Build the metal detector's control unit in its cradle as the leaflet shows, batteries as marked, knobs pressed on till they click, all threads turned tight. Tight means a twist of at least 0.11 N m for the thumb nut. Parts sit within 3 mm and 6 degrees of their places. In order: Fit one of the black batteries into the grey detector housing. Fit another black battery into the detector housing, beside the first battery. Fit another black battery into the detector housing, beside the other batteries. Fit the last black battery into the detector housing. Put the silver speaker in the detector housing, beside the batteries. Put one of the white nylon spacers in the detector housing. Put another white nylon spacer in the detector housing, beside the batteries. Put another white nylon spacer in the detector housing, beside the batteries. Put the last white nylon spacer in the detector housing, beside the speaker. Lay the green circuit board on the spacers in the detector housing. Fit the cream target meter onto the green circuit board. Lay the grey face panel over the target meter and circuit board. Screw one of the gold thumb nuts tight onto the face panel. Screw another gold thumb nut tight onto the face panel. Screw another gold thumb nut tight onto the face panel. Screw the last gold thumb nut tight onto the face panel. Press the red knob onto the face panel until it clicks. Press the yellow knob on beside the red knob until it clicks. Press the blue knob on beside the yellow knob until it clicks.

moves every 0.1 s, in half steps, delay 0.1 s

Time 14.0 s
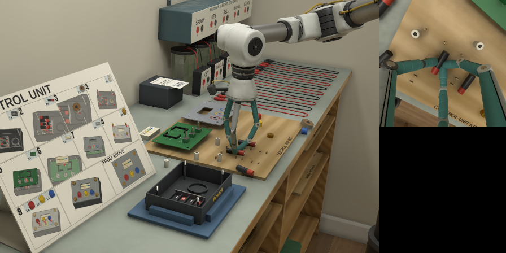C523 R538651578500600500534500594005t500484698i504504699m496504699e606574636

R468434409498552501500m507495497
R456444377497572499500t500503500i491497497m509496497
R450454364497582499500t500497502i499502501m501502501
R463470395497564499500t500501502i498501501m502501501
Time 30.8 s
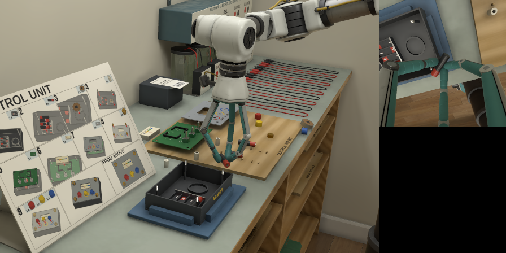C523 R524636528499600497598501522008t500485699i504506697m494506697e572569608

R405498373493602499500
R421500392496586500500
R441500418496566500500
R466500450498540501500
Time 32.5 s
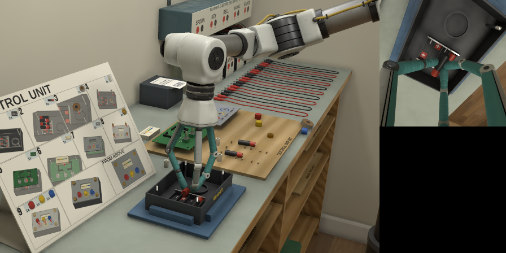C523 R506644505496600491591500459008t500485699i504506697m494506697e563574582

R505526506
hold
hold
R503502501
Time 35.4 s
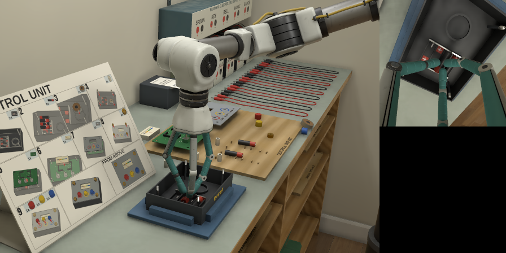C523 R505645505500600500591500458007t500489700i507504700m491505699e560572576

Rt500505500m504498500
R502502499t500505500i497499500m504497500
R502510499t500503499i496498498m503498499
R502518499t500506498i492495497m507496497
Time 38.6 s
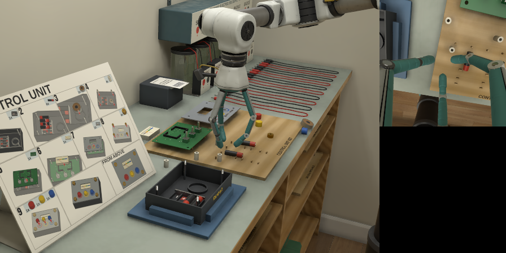C523 R531638562500600500563500578034t500477700i520512699m479512699e588562630

R527508554499458498500
R513504525
R503500505502492499500
R502498499502498499500
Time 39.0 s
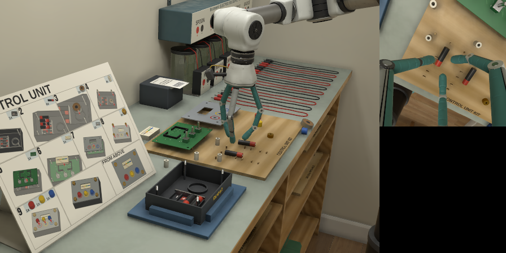C523 R536640574500600499537501593034t500477700i520512699m479512699e598560638

R501498497
hold
R501512497
R501536497
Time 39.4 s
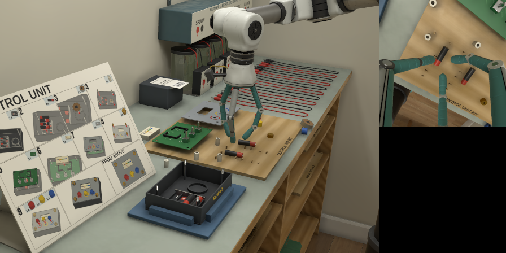C523 R536640575500600500537500593034t500477700i520512699m479512699e598560638

R503556496
R503564496
R501552497
R501532497
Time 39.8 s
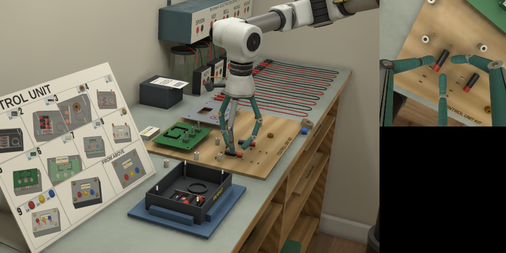C523 R537650574501600500537500593034t500477700i520512699m479512699e598564636

hold
hold
Rt500505500i496497500m504498500
hold
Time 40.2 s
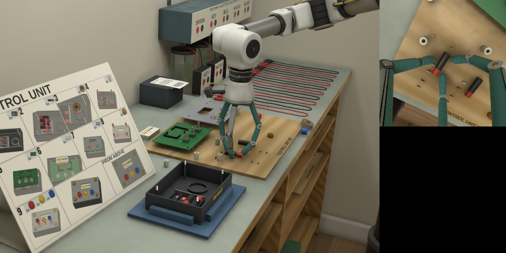C523 R537652574500600500537500593034t500477700i520512699m479512699e598565636

Rt500505500i496498500m504498500
Rt500505500i496498500m504498500
Rt500505500i496498500m504498500
Rt500505500i496497500m504497500
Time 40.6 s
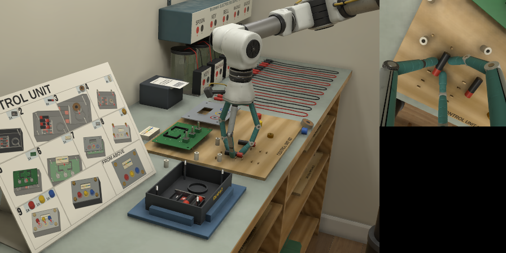C523 R537652574500600500537500593021t500484700i515509700m485509699e598565636

Rt500500499i500499500m504497500
Ri501500500m504497500
Rm505496500
Rm505496500
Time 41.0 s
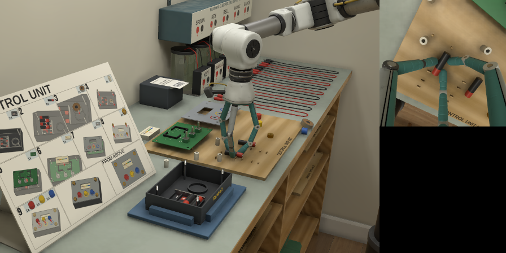C523 R537652574500600500537500593019t500483699i514509700m488508700e598565636

Rt500499500m505496499
Ri499499500m502497499
Rt500505499i493496498m507494497
Rt500510497i487492495m512491494
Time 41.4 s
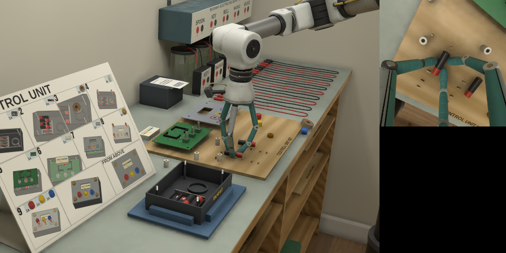C523 R537652575500600500537500593017t500482699i514508700m491507700e598565636

Rt500513496i485491494m516489493
Rt500513496i491493496m511489494
Rt500514496i492493497
Rm508489496
Rt500512496m508488496
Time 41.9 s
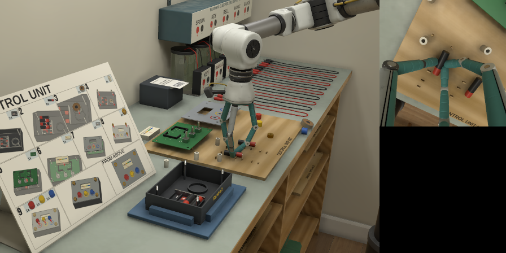C523 R537652574500600500537500593008t500484699i507505698m497506698e598565636

hold
Ri493492496m507487495
hold
R501494497
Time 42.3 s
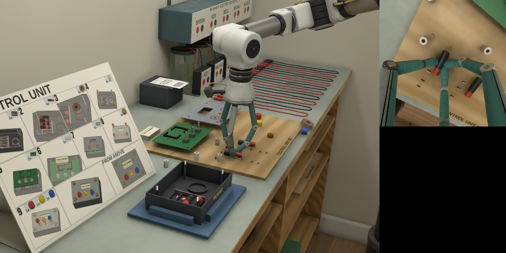C523 R537652574500600500537500593008t500484699i507505698m497506698e598565636

R498474492500496500500
R491450478500488500500t500513496i494492497m506486496
R469434442502466499500
R447434403504440498500
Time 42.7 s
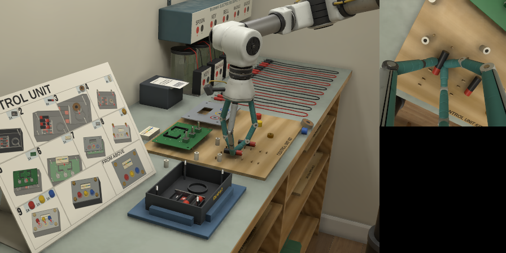C523 R536649574500600500535500594007t500483699i507504697m497505698e598564636

R430444369505420497500
R422454353505410497500
R420464348503406496500t500514495i495493497m505486495
R419470346503404496500
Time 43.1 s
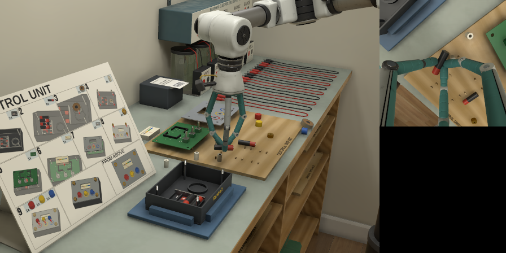C523 R526640557501600502498498600007t500483699i507504698m497505699e580560624

R419476346502402495500
R419482346502402495500
R419490346502402495500i496493498m504486496
R421496352500406496500
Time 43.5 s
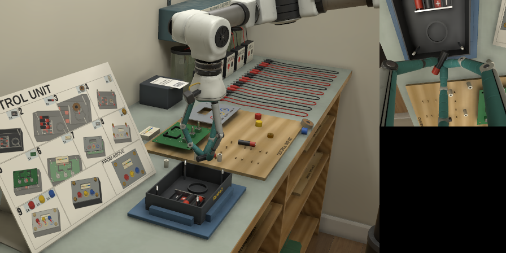C523 R513636532503600505446498584007t500483699i507504697m497504698e563556600

R434500372500418496500
R451502402501436497500
R470500439500460500500
hold
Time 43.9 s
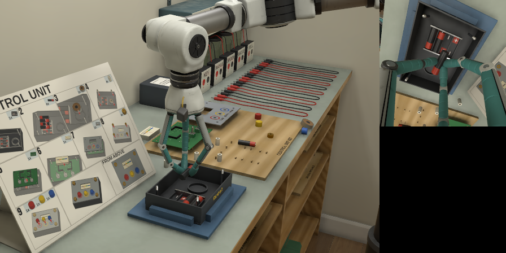C523 R501636511504600507414500551007t500483699i507504698m497504698e554553575

Rt500515495i497492498m504487496
hold
hold
hold
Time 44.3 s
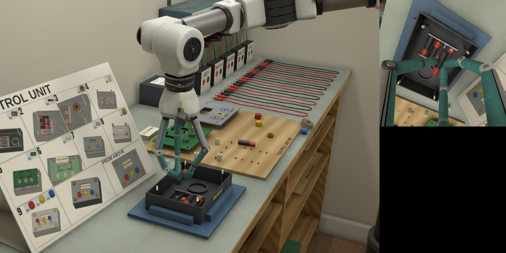C523 R499636508503600507410500543007t500482699i507503698m497504698e554553571

R504528503502508499500
R503556505504514500500
R503574505504514500500
R502568499
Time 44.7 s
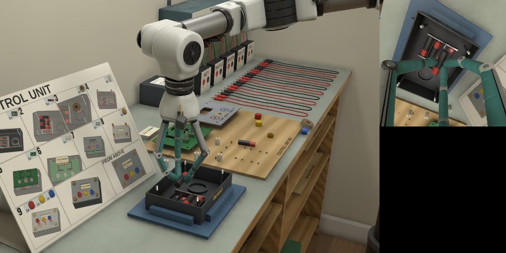C523 R499639508504600508411500546007t500482699i507503698m497504698e554555570

R500546496
R498526492
R498510492
hold
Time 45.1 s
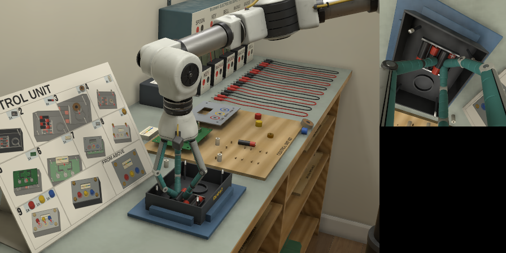C523 R499648508504600509413499549007t500483699i507504698m497504698e555559567

R502502495
hold
hold
R501498497
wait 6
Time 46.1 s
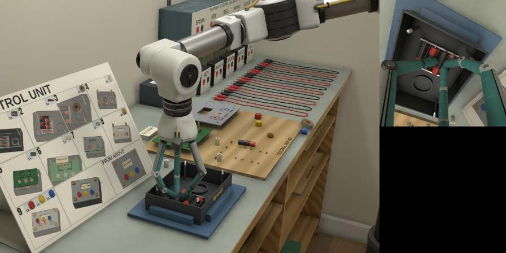C523 R499649508504600509413499549007t500483699i507503698m497504698e555559567

hold
Rt500511497i498494499m503492498
Rt500503499i500498499m501497499
R503500496t500499500i501500500m499500500
Rt500499500i501501500m499500500
Rt500498500i502501500m498500500
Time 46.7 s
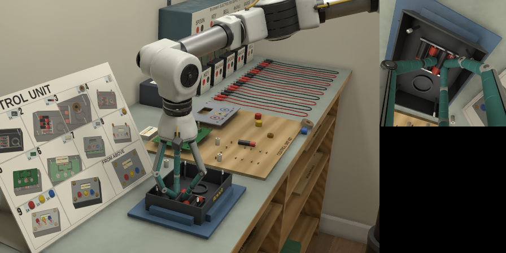C523 R499648508504600509413499549009t500482699i507504698m496506699e555559567

Rt500497500i503501500m497500500
Rt500496500i504501500
Ri505501500
R500500496t500495501
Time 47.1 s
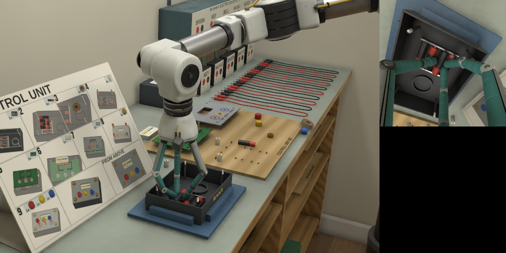C523 R499649508503600509413499549011t500481698i507505697m494506699e555559567

Ri506501501m499499499
R502496495i507502501
R504486496496496500500t500495502i507503502
R509478496490492503500i507504503m499498501
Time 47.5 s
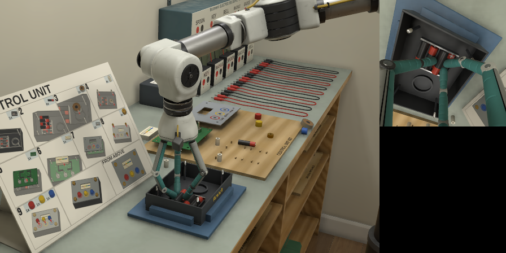C523 R499648508503600508413499549013t500480698i508504697m493506698e555559567

R512478496487490504500t500496501m500498501
R513482500487490504500t500499500i501502501m501498501
R511488499491492504500m503497501
R506492499495496503500m503497500
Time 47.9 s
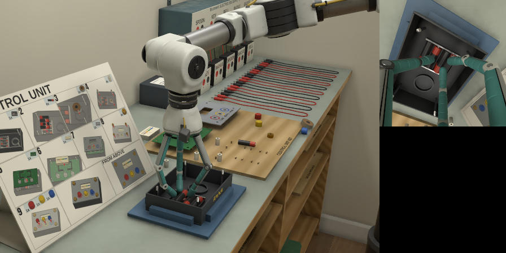C523 R500645507501600502410500544019t500476699i514508700m493504699e555559573

Rm504498500
Rt500505499i494496498m505497498
Rt500511497i486492495m512493494
R501502497t500504500i496498500m501500500
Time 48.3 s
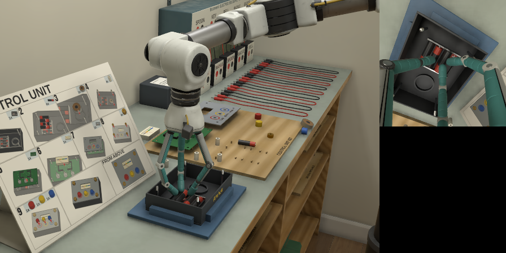C523 R501645507500600500410500543010t500480699i510506698m498501698e556559576

R501510497t500501501i499500501m498502502
R501518497t500500502i499499502
R501522497t500503501i497498501
R501526497t500504500i496497500
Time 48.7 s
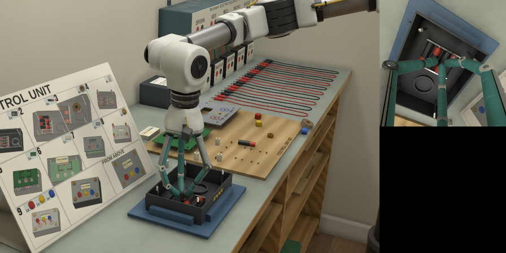C523 R501646507500600500410500543005t500484699i508505700m498500699e556559575

R501528497t500505500i495496499
R503530496t500505500i495496500
R503530496t500505500
R504532494t500506500
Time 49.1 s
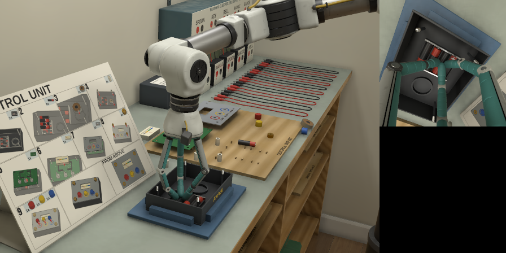C523 R500648507500600500410500543002t500488700i505507701m501498695e556560575

R503530496t500506497i492491495m500501502
R503530496t500507496i491490494m501500501
Rt500507497m500500502
hold
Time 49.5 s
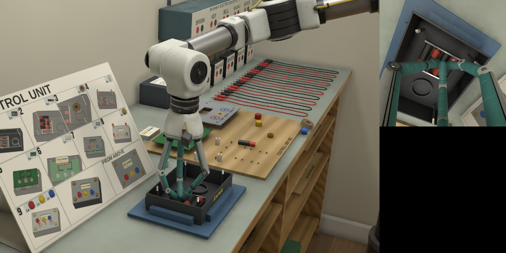C523 R500649506499600499410500543004t500490698i503507699m506497692e556561574

hold
R504506498
R502490499
R498480492
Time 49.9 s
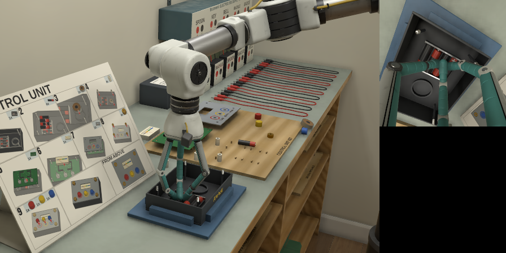C523 R500649506500600500410500543006t500491698i503508699m509496693e556561574

R496478484
R497490481
R498508487t500507498i492490496m497502502
R499522494t500500501i502495501m490505506
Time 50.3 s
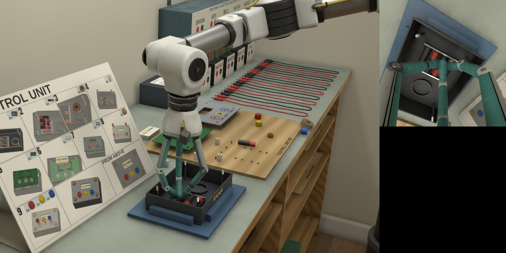C523 R500647504500600500410500543004t500491699i501507699m508496693e555560573

R501524497t500503501i501494501
Rt500501500i501494499m491504505
R502498499t500507497i493489495m499500501
hold
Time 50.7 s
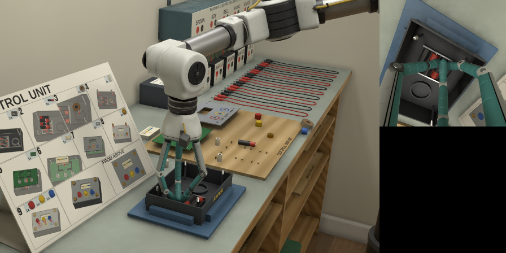C523 R499649504500600500410500544005t500491700i502508700m508497694e556560572

Rt500506498i492489495m498500502
hold
hold
R503510496t500507498
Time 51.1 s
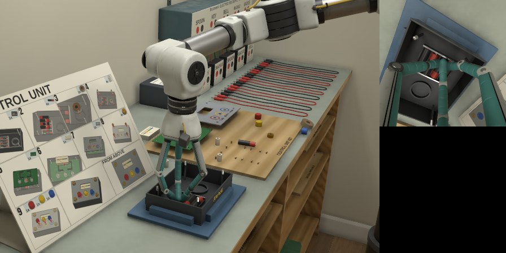C523 R499648504500600500410500543005t500491699i502508700m508496694e556560572

R503518496m498500501
R503518496
hold
hold
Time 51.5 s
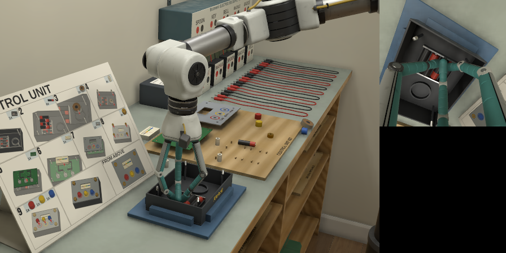C523 R499649504500600500410500544005t500491699i500508699m509496693e556560572

R502500499
R503484501
R508478512
R513474522i495489497
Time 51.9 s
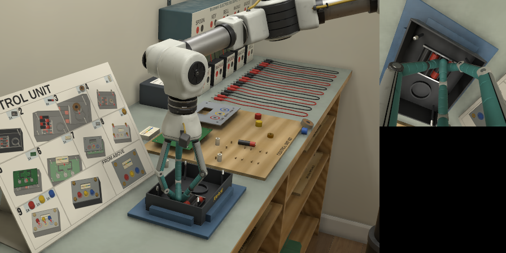C523 R499648504500600500410500543004t500491699i499507698m509496694e556560572

R517484530t500508497i496490497m498501501
R516496528t500509497i495489497m500500501
R512512519t500510496i493489495m501499500
R506520508t500511496i492488495m502499500
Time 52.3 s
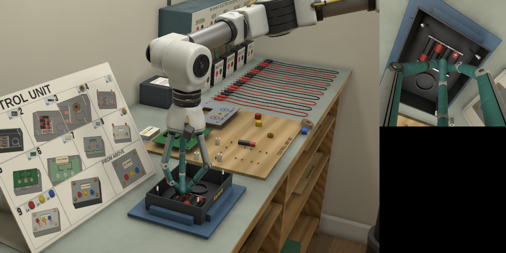C523 R502646509500600500410500543004t500491699i497505698m510495694e556559577

R503526501t500512495i491488494m503498499
R501526497t500513495i490487494m503498499
R504522498t500511496i493489496m500499500
Rt500509497i496490497m499500501
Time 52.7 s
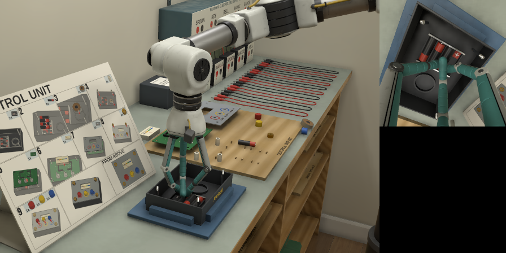C523 R502648509500600500410500543006t500493698i494504696m513493692e557560578

R503520501t500505499i501492500m494503504
hold
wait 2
R503504501t500505498i501495501m493504504
R502490499502502499500t500501500i508499503m487508506
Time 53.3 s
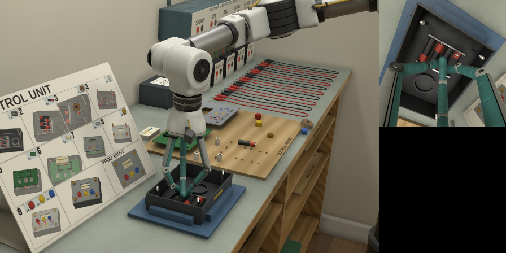C523 R502648509500600500410500543007t500492699i493504695m512493692e557560578

R504468504502510499500t500496501i514503504m479512507
R510450511500524500500t500499501i512501503m481510507
R522446531500556500500t500495500i512501501m479511505
R533458553500588500500t500491500i511502500m485509502
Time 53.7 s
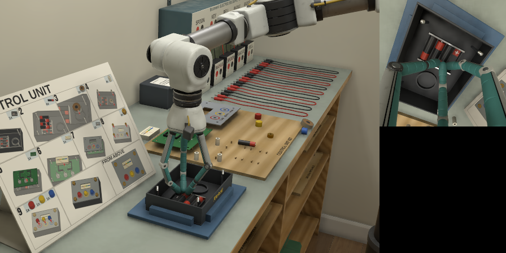C523 R502645510500600500412500548003t500489700i506508700m497501698e556558579

R542472571500612500500t500487500i513505500m487508500
R545478576500624500500i509503500e532508587
R548480579500628500500e539516588
R547484577500630500500e541516582
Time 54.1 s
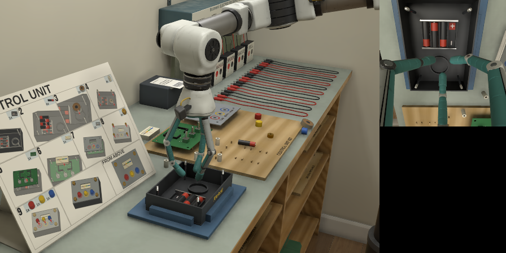C523 R508640520500600500449500586033t500477700i520512699m480511699e560557592

R547488577500630500500
R546490578502630499500
R547492577502630499500
R547494577501630497500
